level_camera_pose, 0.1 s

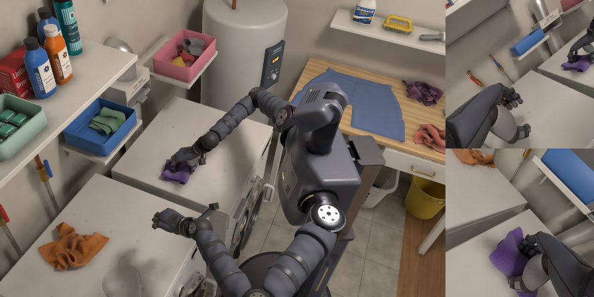R -97 1347 1187, -4 100 1, -99 -4 10, 59, tips 14 12 124, 21 86 125, 5 86 125, -12 88 121, -28 84 109. L -115 1202 803, -18 96 23, 79 28 -55, 45, tips 15 -17 124, 21 -77 125, 4 -77 125, -13 -78 122, -28 -79 109. Base. Camera 2224, 4 71 70, 100 -6 0
R476837547496600501401496510059t500500500i500500500m500500500r500500500l500500500 L471801451482596523579528445045t500500500i500500500m500500500r500500500l500500500 B500500500

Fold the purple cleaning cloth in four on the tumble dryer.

R476837547497600501401497510070t501494500i500506500m499505500r500505501l500505500 Li500501500l500501500
